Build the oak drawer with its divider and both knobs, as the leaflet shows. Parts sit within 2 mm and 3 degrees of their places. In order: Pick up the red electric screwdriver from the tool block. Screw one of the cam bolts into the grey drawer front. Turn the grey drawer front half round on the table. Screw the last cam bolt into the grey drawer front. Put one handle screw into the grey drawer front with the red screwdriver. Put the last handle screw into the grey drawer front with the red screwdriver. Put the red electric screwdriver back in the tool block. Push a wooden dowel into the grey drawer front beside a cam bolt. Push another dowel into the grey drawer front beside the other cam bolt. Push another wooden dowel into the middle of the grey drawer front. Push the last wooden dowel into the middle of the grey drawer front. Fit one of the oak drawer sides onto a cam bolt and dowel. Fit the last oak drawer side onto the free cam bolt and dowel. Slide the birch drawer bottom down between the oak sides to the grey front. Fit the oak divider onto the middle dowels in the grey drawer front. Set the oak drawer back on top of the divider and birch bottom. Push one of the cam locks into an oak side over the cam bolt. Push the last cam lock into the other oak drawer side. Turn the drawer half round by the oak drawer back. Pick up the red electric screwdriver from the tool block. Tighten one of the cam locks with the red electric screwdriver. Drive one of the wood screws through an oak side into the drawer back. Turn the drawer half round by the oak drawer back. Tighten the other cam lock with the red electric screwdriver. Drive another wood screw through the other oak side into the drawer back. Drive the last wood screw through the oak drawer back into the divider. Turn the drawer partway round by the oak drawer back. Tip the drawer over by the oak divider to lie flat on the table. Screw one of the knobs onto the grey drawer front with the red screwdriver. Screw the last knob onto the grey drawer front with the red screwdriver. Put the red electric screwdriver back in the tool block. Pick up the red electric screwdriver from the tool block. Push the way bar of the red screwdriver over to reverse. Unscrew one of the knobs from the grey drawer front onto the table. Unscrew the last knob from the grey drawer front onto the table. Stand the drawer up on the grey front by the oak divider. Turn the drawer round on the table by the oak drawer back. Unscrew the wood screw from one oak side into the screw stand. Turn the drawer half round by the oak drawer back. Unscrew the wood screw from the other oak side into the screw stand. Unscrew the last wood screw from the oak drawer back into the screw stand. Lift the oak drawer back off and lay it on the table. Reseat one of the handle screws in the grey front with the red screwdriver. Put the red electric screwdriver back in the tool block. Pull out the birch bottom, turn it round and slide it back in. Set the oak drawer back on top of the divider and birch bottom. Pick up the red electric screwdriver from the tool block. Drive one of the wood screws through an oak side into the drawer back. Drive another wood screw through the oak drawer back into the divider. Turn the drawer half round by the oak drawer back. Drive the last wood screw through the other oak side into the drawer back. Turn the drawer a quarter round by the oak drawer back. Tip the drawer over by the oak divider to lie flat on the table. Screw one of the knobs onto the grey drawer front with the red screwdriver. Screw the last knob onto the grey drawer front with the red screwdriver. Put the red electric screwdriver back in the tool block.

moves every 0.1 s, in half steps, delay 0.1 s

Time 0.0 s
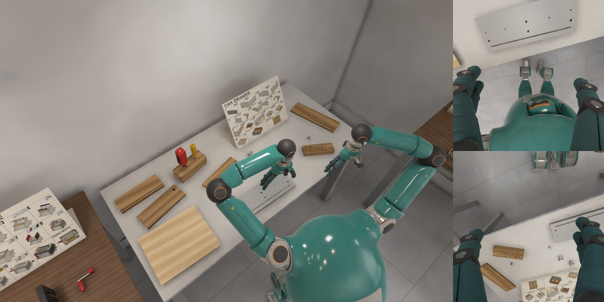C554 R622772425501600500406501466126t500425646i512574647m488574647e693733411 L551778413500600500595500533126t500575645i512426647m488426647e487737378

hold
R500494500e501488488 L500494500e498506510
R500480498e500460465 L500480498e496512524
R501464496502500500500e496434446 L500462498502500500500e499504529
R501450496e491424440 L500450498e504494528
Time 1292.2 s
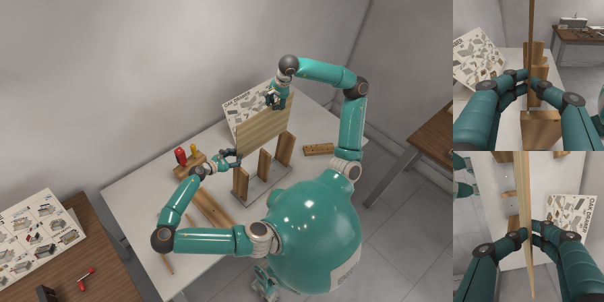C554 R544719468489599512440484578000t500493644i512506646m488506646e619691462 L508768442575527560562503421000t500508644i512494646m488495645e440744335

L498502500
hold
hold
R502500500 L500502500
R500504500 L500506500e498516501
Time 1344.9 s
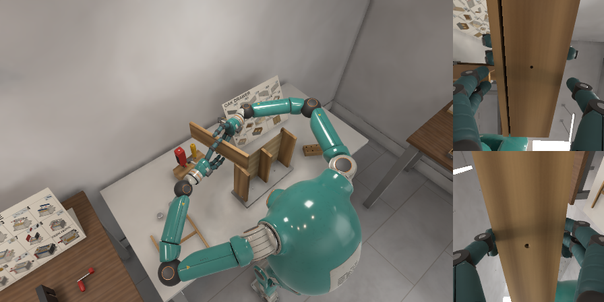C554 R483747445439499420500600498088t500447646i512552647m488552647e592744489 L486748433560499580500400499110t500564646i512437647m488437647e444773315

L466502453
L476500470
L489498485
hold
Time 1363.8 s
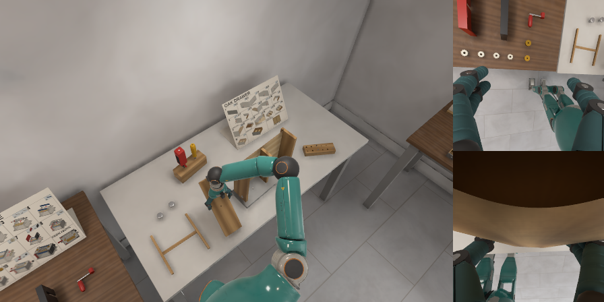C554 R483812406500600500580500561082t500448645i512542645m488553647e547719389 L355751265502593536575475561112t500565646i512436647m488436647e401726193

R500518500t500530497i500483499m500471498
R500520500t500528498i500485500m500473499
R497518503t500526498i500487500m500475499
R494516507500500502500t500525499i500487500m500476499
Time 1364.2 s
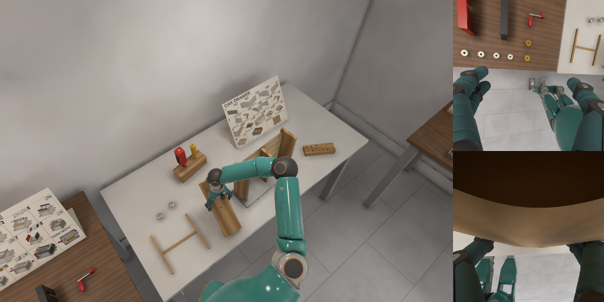C554 R483816406500600500580500561083t500448645i512542646m488553647e546721390 L355751265502593536575475561112t500565646i512436647m488436647e401726193

R492512508t500524499i500488500m500477499
R492512508m500478499
R491512510t500523499
R491514512
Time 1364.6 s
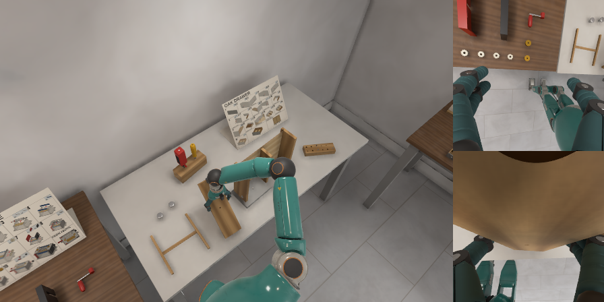C554 R482819407499600500580501561084t500447645i512543646m488553647e544723391 L355751265502593536575475561112t500565646i512436647m488436647e401726193

R493512511i500488500m500479500
R494510507t500522499
R497506503
hold
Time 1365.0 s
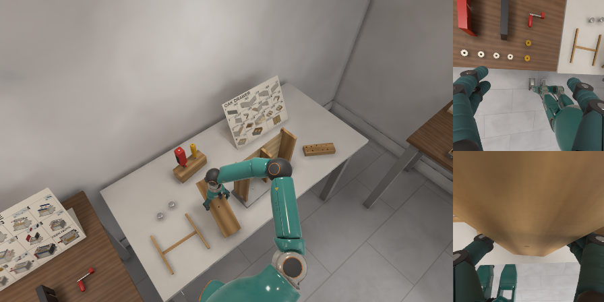C554 R480822410500600499580501561084t500447645i512543646m488553646e542726392 L355751265502593536575475561112t500565646i512436647m488436647e401726193

hold
hold
R497504503
R494510507
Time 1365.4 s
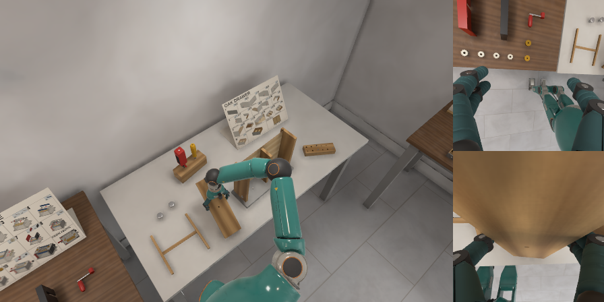C554 R480822410499600500580501560084t500447645i512543646m488553646e542726392 L355751265502593536575475561112t500565646i512436647m488436647e401726193

R492514508
R491516510
R491518512
R491520512
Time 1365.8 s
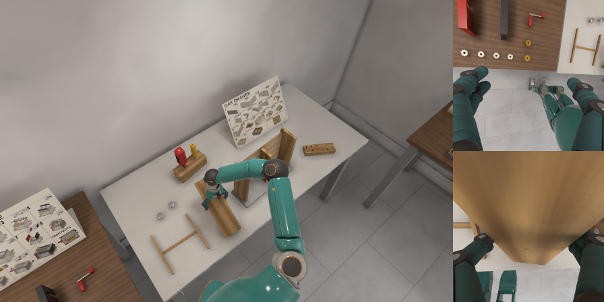C554 R478826412499600500580501560082t500448645i512543646m488551647e539728393 L355751265502593536575475561112t500565646i512436647m488436647e401726193

R491518510m500483499
R492520508
R492520508
R494520509e479510501
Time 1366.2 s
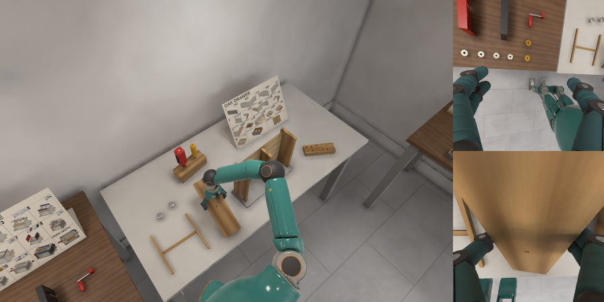C554 R476830414500600500580500561081t500448645i512543646m488549646e536732394 L355751265502593536575475561112t500565646i512436647m488436647e401726193

R494518509e484508500
R494514507i500487499m500487500
hold
hold
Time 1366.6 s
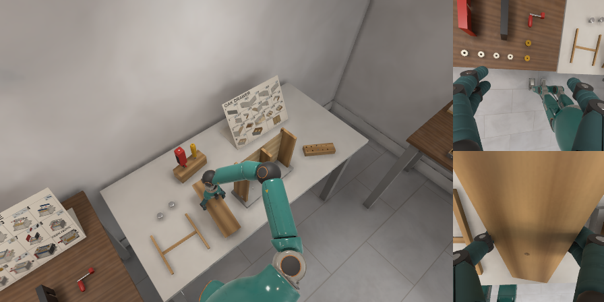C554 R475834416499600500580500560080t500448645i512543646m488548646e533734394 L355751265502593536575475561112t500565646i512436647m488436647e401726193

hold
R500504502
R497512503
R497518503
R495520505
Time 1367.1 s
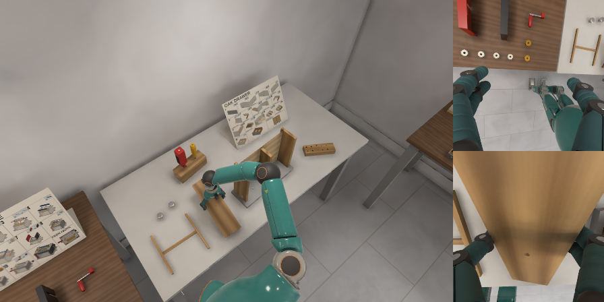C554 R475836417499600500580500560079t500449645i512543646m488547646e533736394 L355751265502593536575475561112t500565646i512436647m488436647e401726193

R495520505
R495520505
R497518505
R497518503
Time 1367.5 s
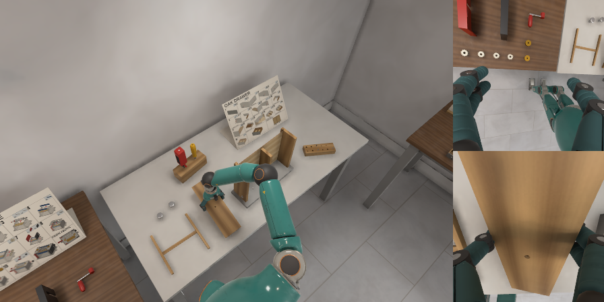C554 R474840418500600500580500560078t500449645i512544646m488545646e531739395 L355751265502593536575475561112t500565646i512436647m488436647e401726193

R498520501
R498518501i500485499m500492500
R497514503
R500512502
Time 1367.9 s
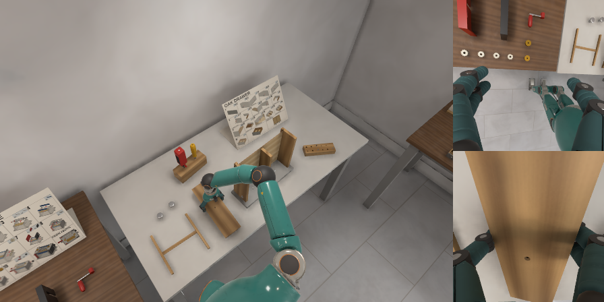C554 R473845418500600500580500560078t500450645i512544646m488545646e529742395 L355751265502593536575475561112t500565646i512436647m488436647e401726193

R500506502
hold
hold
hold
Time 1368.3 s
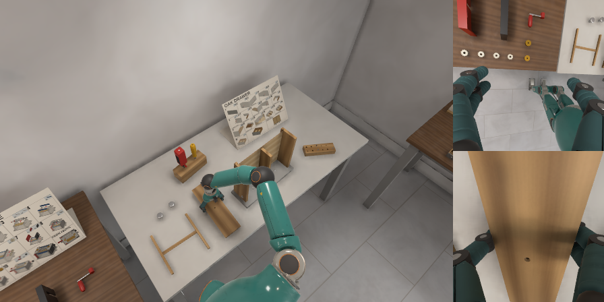C554 R473846419500600500580500560077t500450645i512544645m488545646e529744395 L355751265502593536575475561112t500565646i512436647m488436647e401726193

R500500498
R500504498
R500506500
R500506500
R500506500
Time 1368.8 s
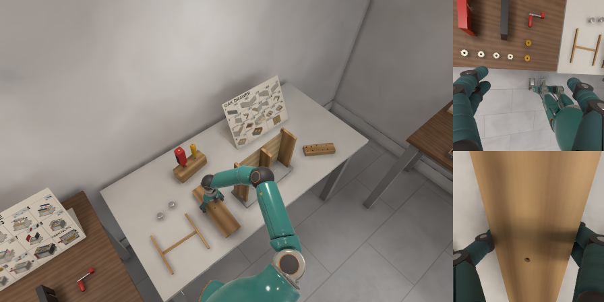C554 R473847419500600500580500560077t500450645i512544645m488545646e528744395 L355751265502593536575475561112t500565646i512436647m488436647e401726193

R500506500
R500498500
hold
hold
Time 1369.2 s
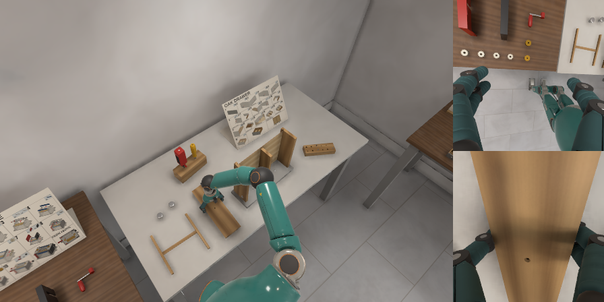C554 R473848419500600500580500560077t500450645i512544645m488545646e528745395 L355751265502593536575475561112t500565646i512436647m488436647e401726193

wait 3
R500500500t500513500i500490500m500495501
Rt500503500i500497500m500499500
Rt500499500i500501500m500501500
Rt500498500i500501500m500502500
Rt500501500m500501500
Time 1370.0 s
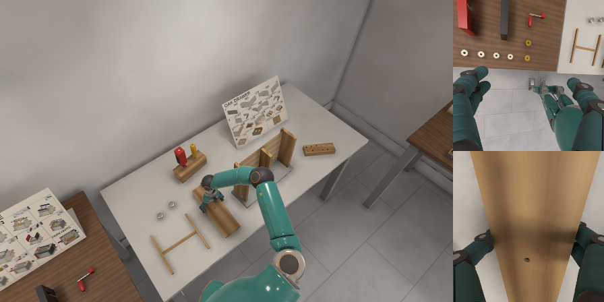C554 R473848419500600500580500560080t500448645i512545645m488546646e528745395 L355751265502593536575475561112t500565646i512436647m488436647e401726193

Rt500499500i500501500m500502500
Rt500499500i500502500m500503500
Rm500504500
hold
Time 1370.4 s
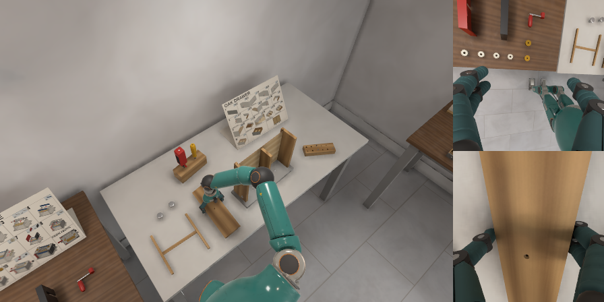C554 R473848419500600500580500560085t500446645i512548645m488547646e528745395 L355751265502593536575475561112t500565646i512436647m488436647e401726193

hold
Rt500498500i500504501m500505500
Ri500504501
Rt500499500i500504501m500505500
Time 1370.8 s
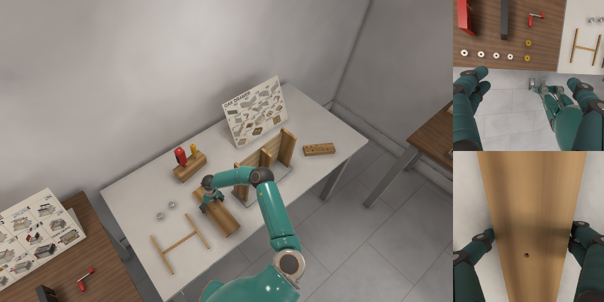C554 R473848419499600500580500560089t500445645i512550646m488551646e528745395 L355751265502593536575475561112t500565646i512436647m488436647e401726193

Ri500501501m500502501
Rt500500501i500501501m500500501
Ri500499500
Rt500499500i500500499m500499500
Rt500501500i500500499
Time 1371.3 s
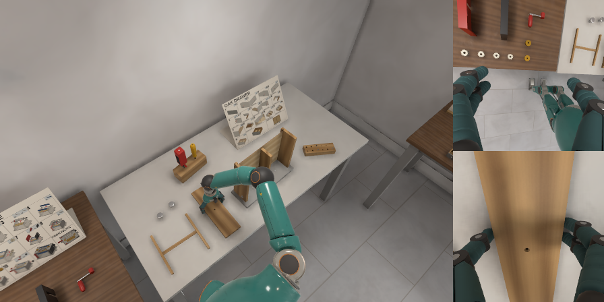C554 R473848419500600500580500560095t500443646i512555646m488555647e528745395 L355751265502593536575475561112t500565646i512436647m488436647e401726193

Rt500499500i500502500m500502500
hold
Rt500498500i500503501m500504500
Ri500502500
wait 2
Rt500497500i500503500m500502500
hold
Ri500502500
hold
Rt500498500i500502500m500503500
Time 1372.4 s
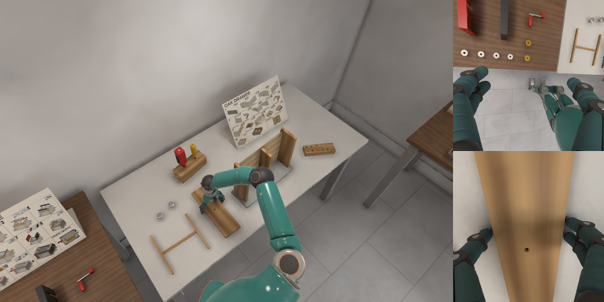C554 R473848419500600500580500560104t500439646i512560647m488560647e528745395 L355751265502593536575475561112t500565646i512436647m488436647e401726193

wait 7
R503496495
R507492487
R515494479500502498500
R519498474
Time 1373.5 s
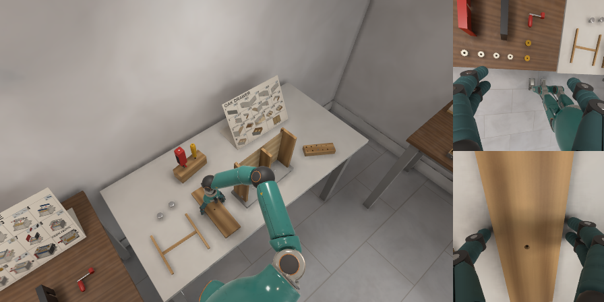C554 R474847417500600500580500560109t500436646i512562647m488562647e529743395 L355751265502593536575475561112t500565646i512436647m488436647e401726193

R513504478
R509506490498500500500
R503506497
hold
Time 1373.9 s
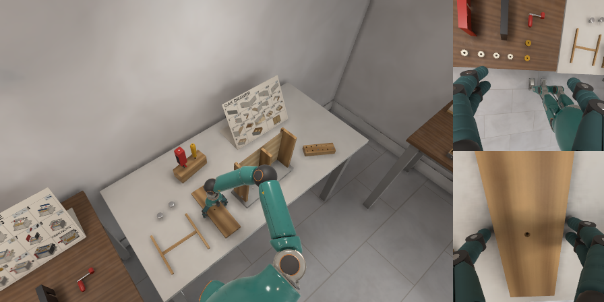C554 R477847413500600500580500560109t500436646i512562647m488562647e531741395 L355751265502593536575475561112t500565646i512436647m488436647e401726193

hold
hold
Rt500510500i500492500m500493500
Rt500514500i500488500m500489500
Ri500488500m500489500
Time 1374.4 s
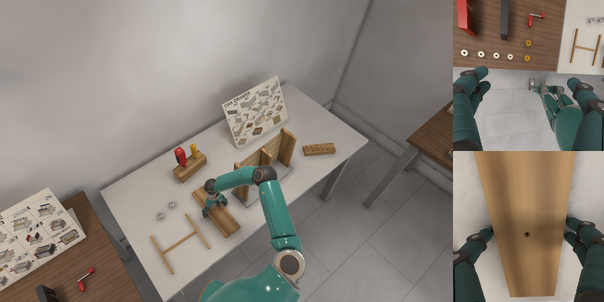C554 R477848413501600500580500560100t500441646i512558647m488559647e531742395 L355751265502593536575475561112t500565646i512436647m488436647e401726193

Ri500497500m500489500
Rt500500501i500495501m500497501
Rt500515501i500485501m500488501
Rt500529499i500475500m500478500
Rt500533497i500474499m500475499
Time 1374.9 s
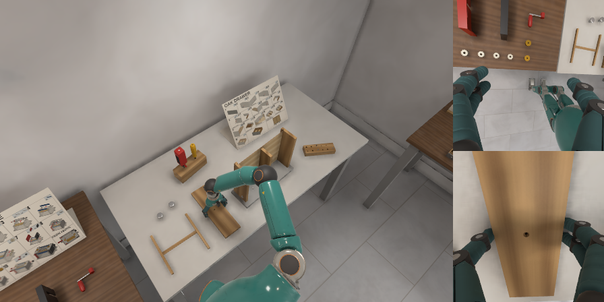C554 R477848413500600500580500560091t500445646i512553647m488553647e531742395 L355751265502593536575475561112t500565646i512436647m488436647e401726193

Rt500536495i500471497m500472497
Ri500470497
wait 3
R500490500
R500480500
R498468500
